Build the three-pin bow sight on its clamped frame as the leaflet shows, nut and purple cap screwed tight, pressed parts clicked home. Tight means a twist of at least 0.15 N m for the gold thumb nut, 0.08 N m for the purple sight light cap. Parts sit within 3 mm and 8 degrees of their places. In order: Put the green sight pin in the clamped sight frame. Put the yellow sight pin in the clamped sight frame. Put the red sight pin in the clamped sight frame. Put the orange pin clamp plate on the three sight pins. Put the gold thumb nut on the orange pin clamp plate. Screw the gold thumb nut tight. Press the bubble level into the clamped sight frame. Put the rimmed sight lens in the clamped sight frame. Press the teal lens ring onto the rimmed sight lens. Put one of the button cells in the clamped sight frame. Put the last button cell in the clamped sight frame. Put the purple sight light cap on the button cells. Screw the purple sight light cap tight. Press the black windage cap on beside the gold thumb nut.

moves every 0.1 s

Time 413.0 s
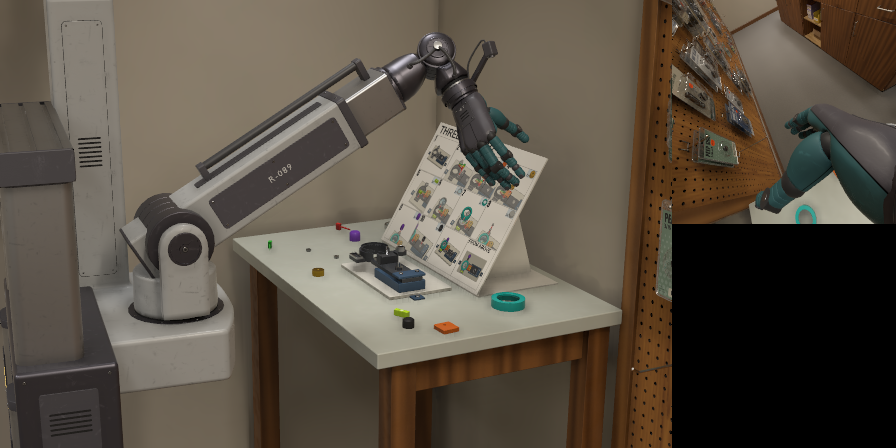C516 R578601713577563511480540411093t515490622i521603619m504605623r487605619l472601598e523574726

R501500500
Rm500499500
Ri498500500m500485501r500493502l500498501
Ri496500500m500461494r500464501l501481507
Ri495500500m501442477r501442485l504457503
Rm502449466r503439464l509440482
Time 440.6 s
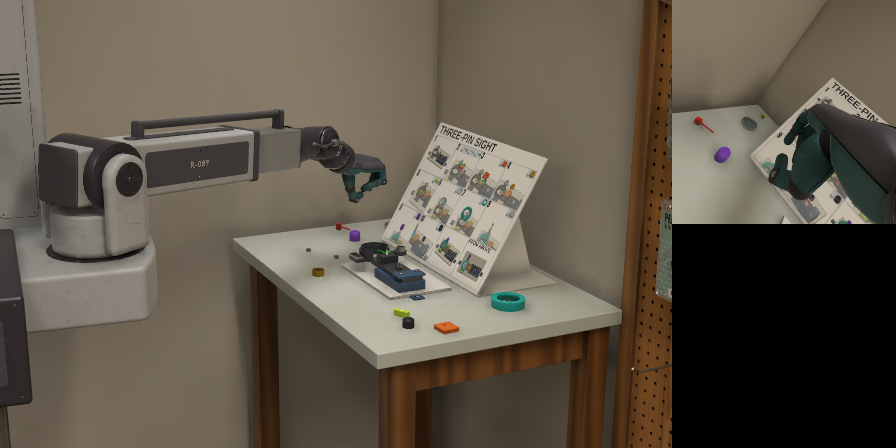C516 R516650839521594527562466570003t518532604i519563605m506536587r492531578l482532570e476611783

R499494489498490498500
R500497494
hold
hold
B500501500
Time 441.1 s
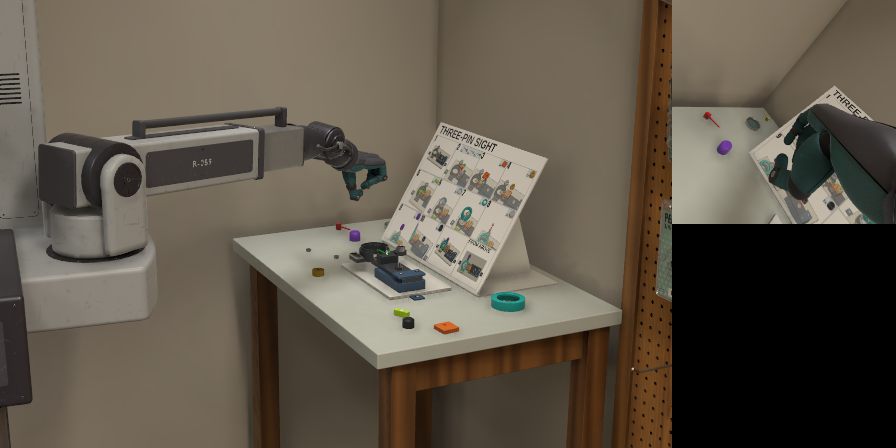C516 R516649836521594527555466576003t518532604i519563605m506536587r492531578l482532570e477610779

B503507500
B507519500
B512533500
B516544500
B519551500
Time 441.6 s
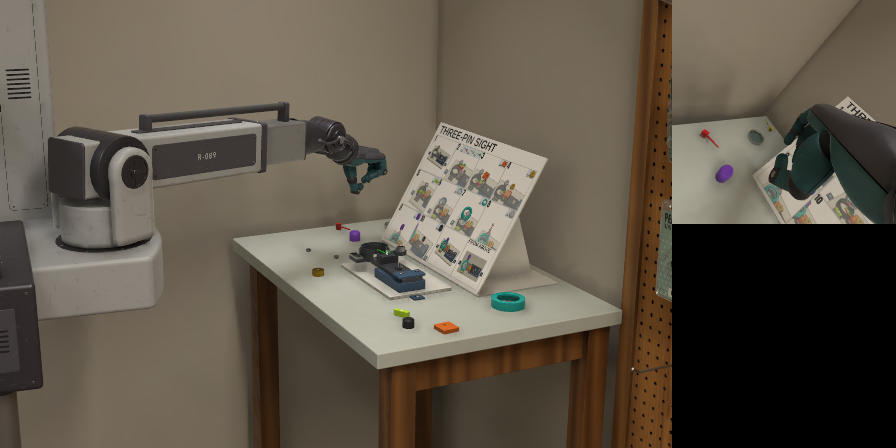C516 R516649850521594527555466576003t518532604i519563605m506536587r492531578l482532570e478610793

B520555500
B520555499
R501499499 B518550499
B515542500
B511531500
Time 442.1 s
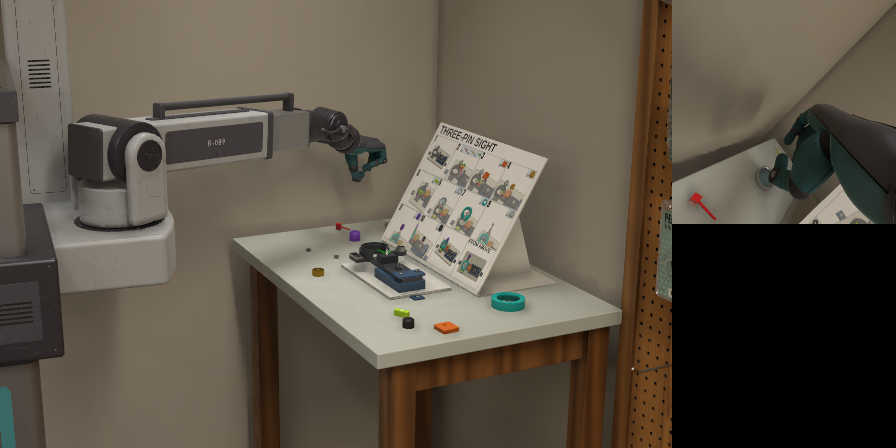C516 R518649879521594527555466576003t518532604i519563605m506536587r492531578l482532570e479610822

B506517500
hold
hold
hold
hold
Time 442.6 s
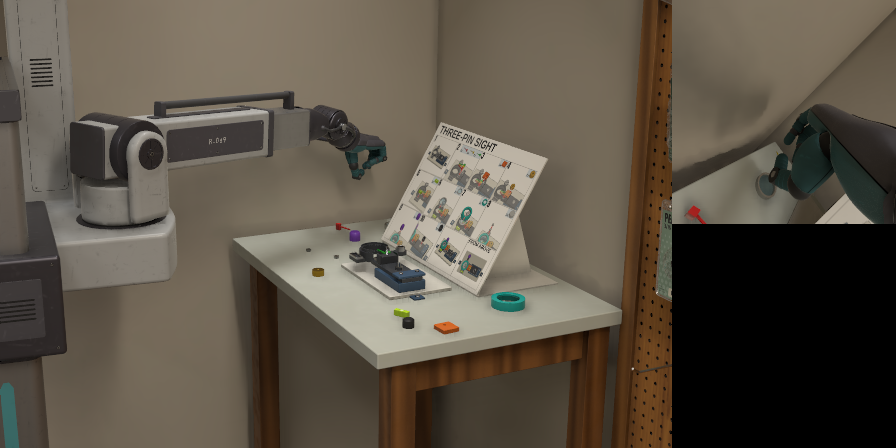C516 R518649883521594527555466576003t518532604i519563605m506536587r492531578l482532570e480610826

hold
hold
hold
R507504501501503501500
R514509503502507503500
R524515505504512505500
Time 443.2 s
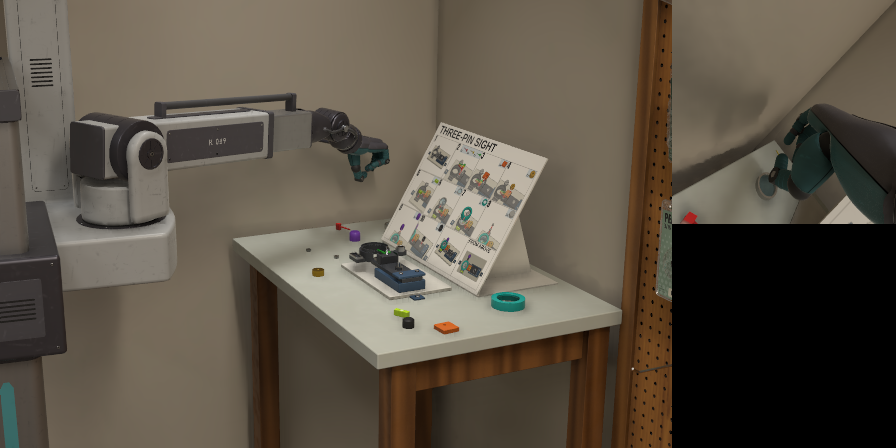C516 R520651884520594527560466573003t518532604i519563605m506536587r492531578l482532570e481611828

R531519507505517505500
R534523509505519504500
R535524511505520503500
R535524511503521504500
R534523512502521506500
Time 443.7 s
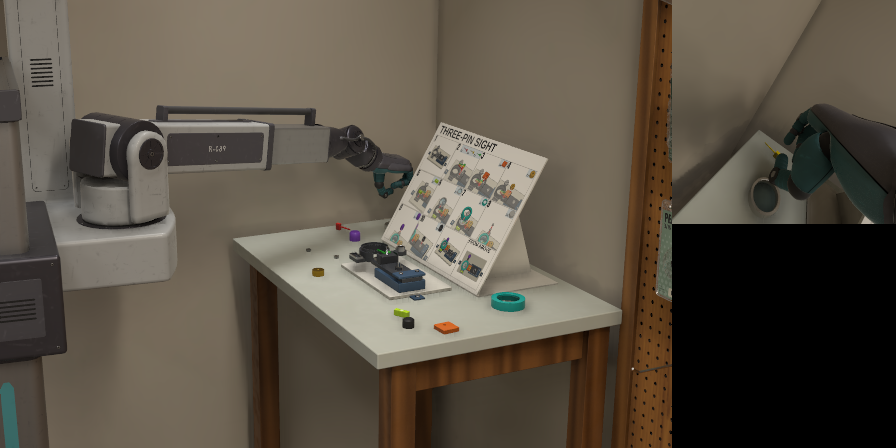C516 R538663889521594528583468545003t518532604i519563605m506536587r492531578l482532570e491622840

R533521512500519512500
R531519510498517517500
R526517508497513518500
R520514505497510517500
R512511502498506511500
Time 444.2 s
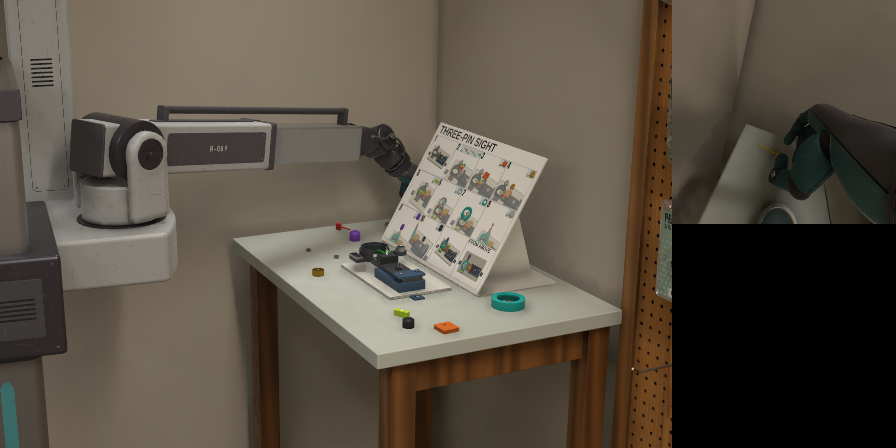C516 R551673894504597522597492521003t518532604i519563605m506536587r492531578l482532570e509624855

R506509501499502506500
R502507500
R501504500
hold
hold
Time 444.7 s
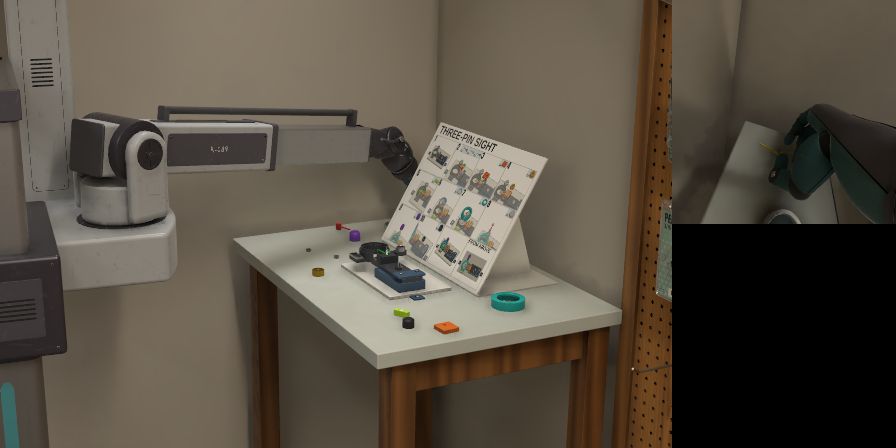C516 R553677895496598521598500518003t518532604i519563605m506536587r492531578l482532570e512625857

hold
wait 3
R502506497500501500500
R503512495
R503513496500501500500
R501511498
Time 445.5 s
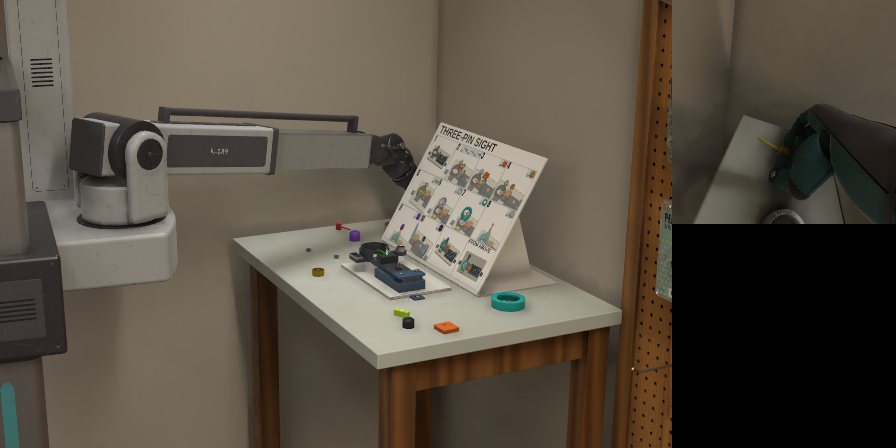C516 R554681894497598521599500517003t518532604i519563605m506536587r492531578l482532570e513629856

R500506499
hold
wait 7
Rt500503501i500497500
Rt500505500i500496499
Ri500495499
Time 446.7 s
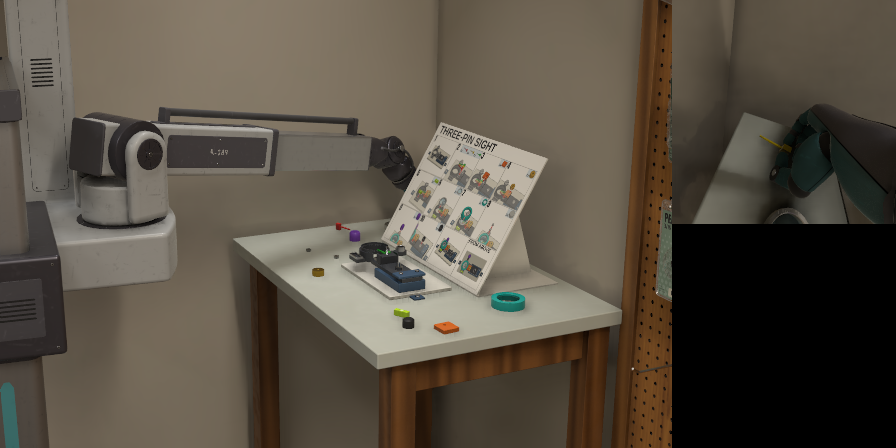C516 R554682894497598521599500516000t518536604i519561604m506536587r492531578l482532570e513630856

Ri501495499
Ri501496499
Ri500500501
Rt500500499i500499499m500499499r500500498l501500499
Rt500502498i500497498m500498496r500499496l501499496
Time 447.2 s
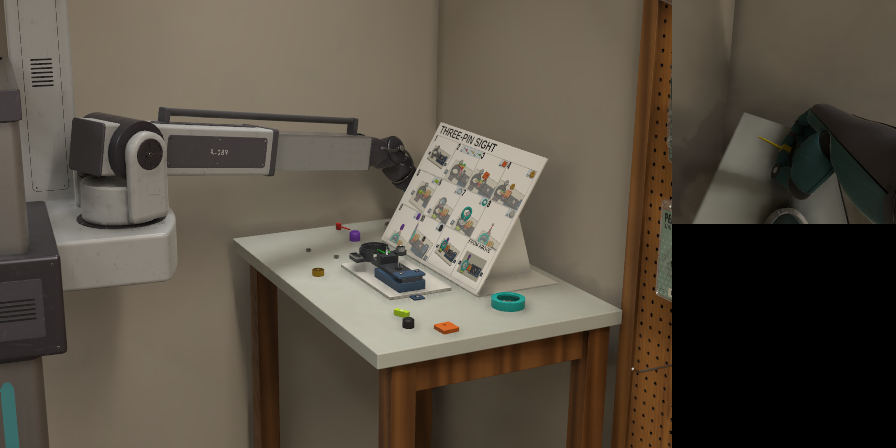C516 R554682894497598521599500516000t518537604i519558604m506536586r492531577l482532570e513630856

Rt500501498l502499496
Rt501503499i501496498m500498496r500499496l502499496
Rm500498496r500499496l501499496
Rt500503499m500498496r500499496l501499496
Ri500496498m500499496r500499496l501500497
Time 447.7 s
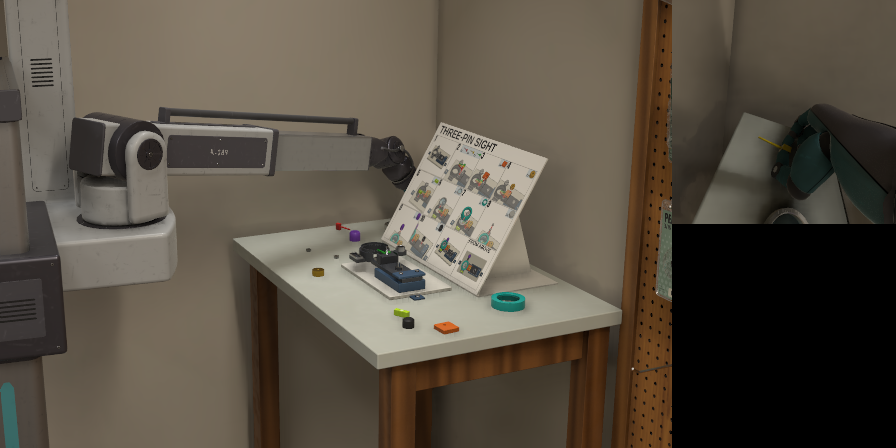C516 R554682894497598521599500516000t518538603i520556603m506533580r492530572l483530563e513630856

R499494499t500503498m501499496r500499496l501500497
R495485499501499498500
R485476496503498495500m500500496r500499496l500500498
R471469492506497491500
R460467488507496487500
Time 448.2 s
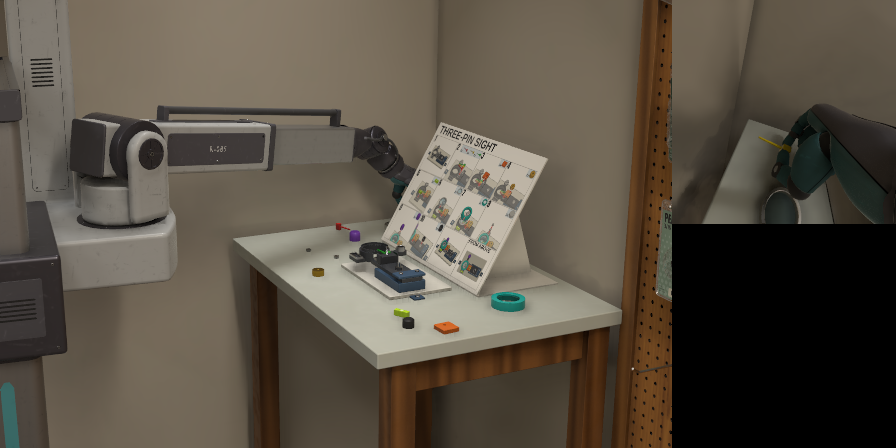C516 R547673893503597525598492519000t518538603i519556603m507533575r492528568l483530559e503624851

R455469483506497486500t500503499m500500498r500501498
R456471476504500488500
R461473466501503490500
R467476458498505493500r499500497l501501500
R473478452496507497500
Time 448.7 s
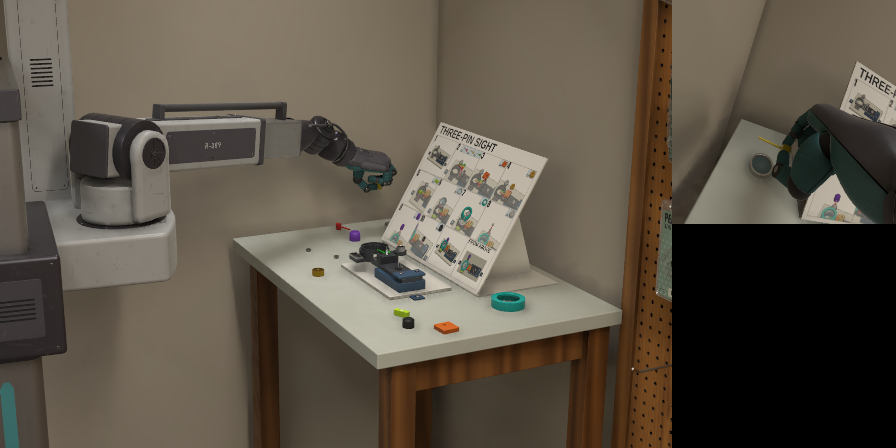C516 R524656875525593528594470516000t518538604i519556603m507533573r492529566l483531558e474617834

R478481451497506500500
R483484455498503502500
R488487464
R492492476499500502500
R496496487
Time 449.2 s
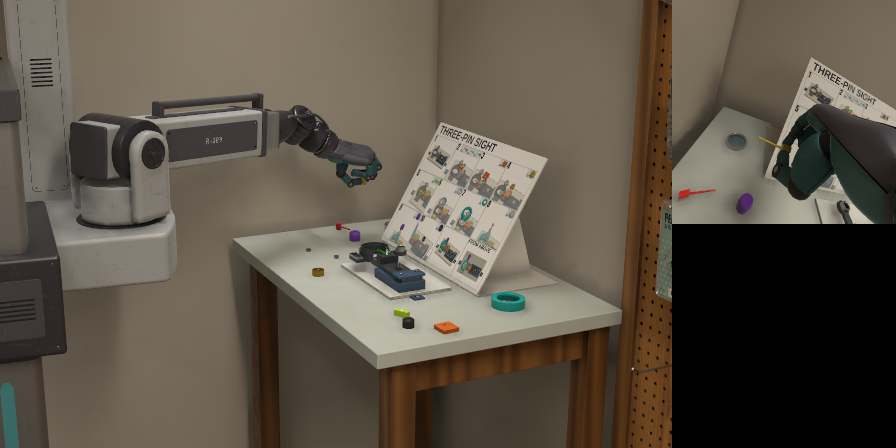C516 R516649857524594525595472513000t518538604i519556603m507533573r492529566l483531558e464609817

R500498494
hold
hold
hold
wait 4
B496500500
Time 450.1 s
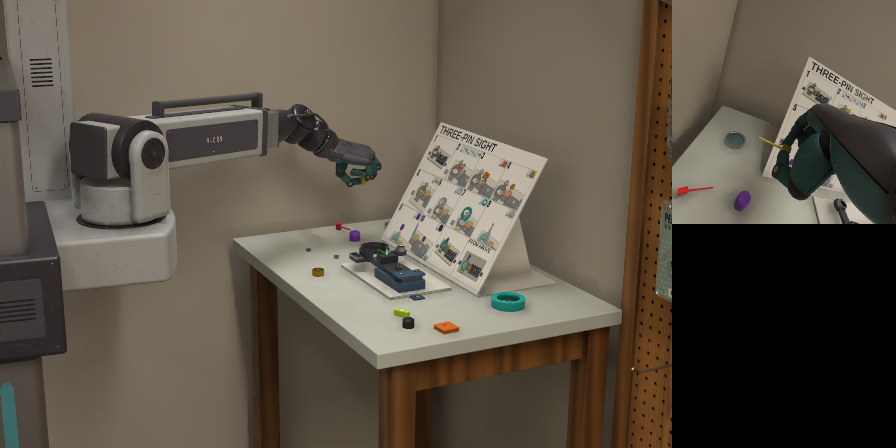C516 R515649856524594525595473513000t518538604i519556603m507533573r492529566l483531558e463608815

B484498500
R500499499 B469496500
B458495500
B457495500
R500500499 B464495500
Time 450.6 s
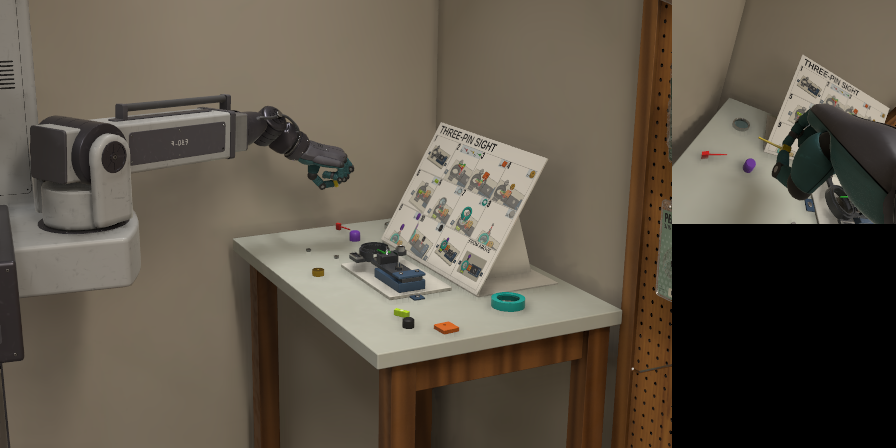C516 R500648849524594525595472513000t518538604i519556603m507533573r492529566l483531558e448608809

B478497500
hold
hold
hold
hold
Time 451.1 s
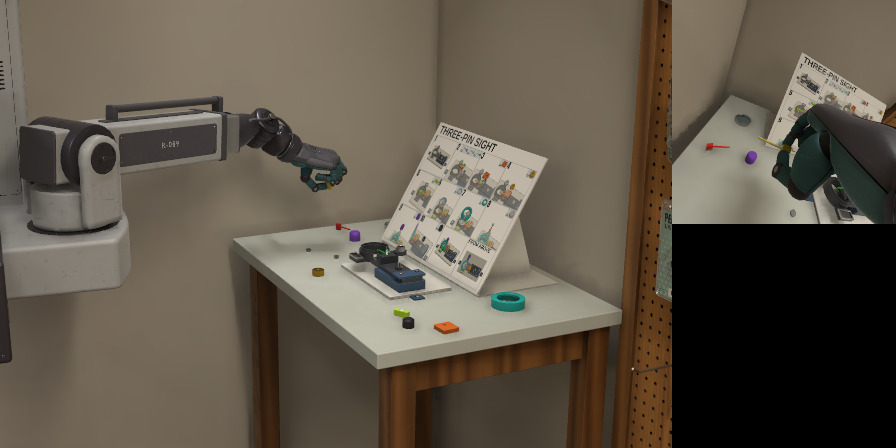C516 R496649847524594525595473513000t518538604i519556603m507533573r492529566l483531558e444609806

hold
hold
hold
R506508496500500501500
R512517491
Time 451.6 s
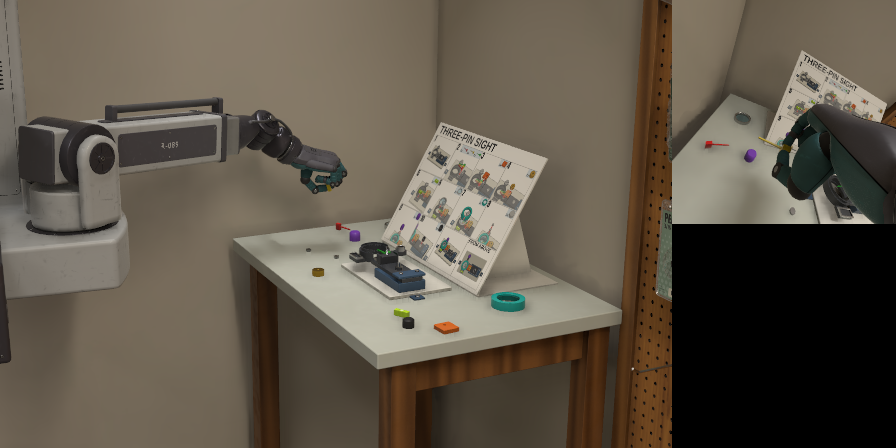C516 R496650846523594525595473513000t518538604i519556603m507533573r492529566l483531558e444609806

R520528485499500501500
R525538481499500503500
R527542480499499507500t501504498i501497499
R526540481498499511500
R522532485497498514500
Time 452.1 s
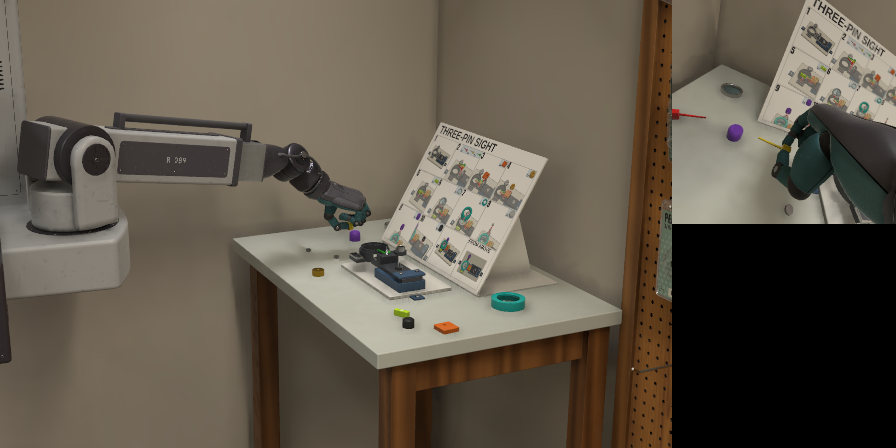C516 R509672836511597522598486515000t518538604i520557604m507533573r492529566l483531558e458622800

R517526489498498515500
R511519493499499511500
R506514496499500506500
R502509498
R501505499500500501500
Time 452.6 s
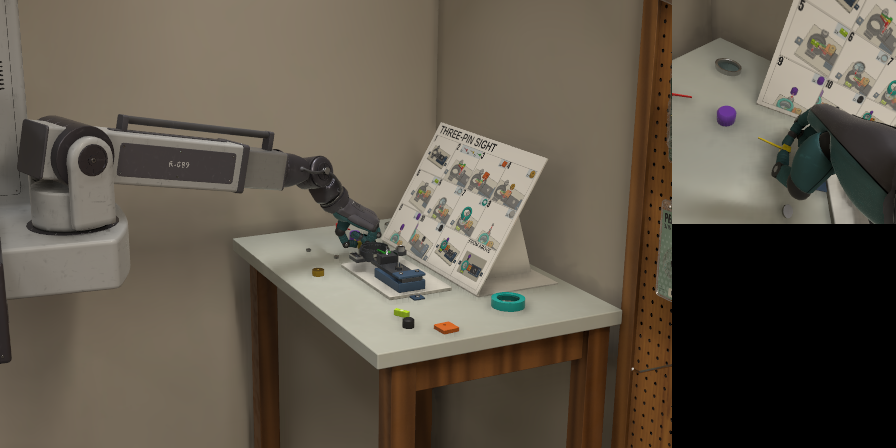C516 R512680833497598521599500517000t518538604i520557604m507533573r492529566l483531558e469627798

hold
R501500499
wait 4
R500500499
hold
hold
hold
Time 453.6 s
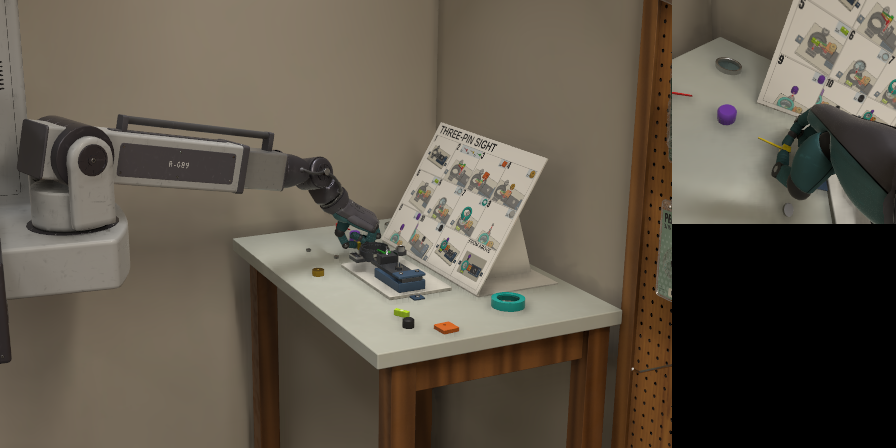C516 R512680833497598521599500517000t518538604i520557604m507533573r492529566l483531558e469627798

R501501499500500501500
R501503499499500502500
R501505499499500503500
R501506499
R501506499
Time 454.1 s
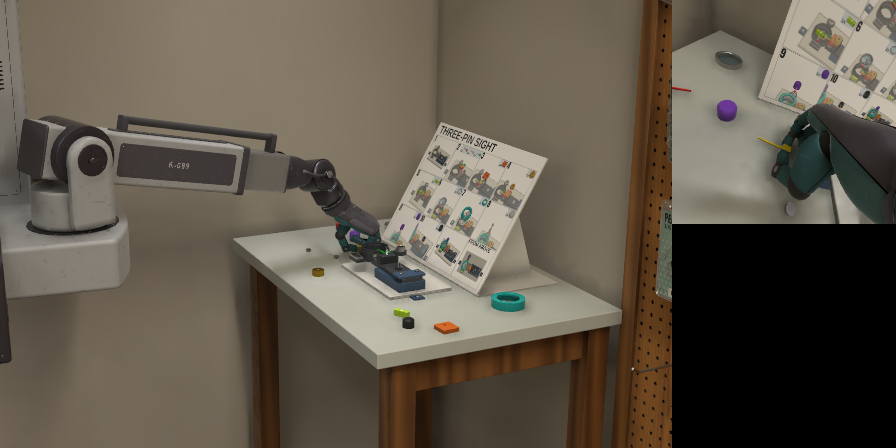C516 R512682833494598520599503517000t518538604i520557604m507533573r492529566l483531558e470628799

R501505499
R501499499
hold
hold
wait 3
Rt501502499i500497498r500500499l500500501
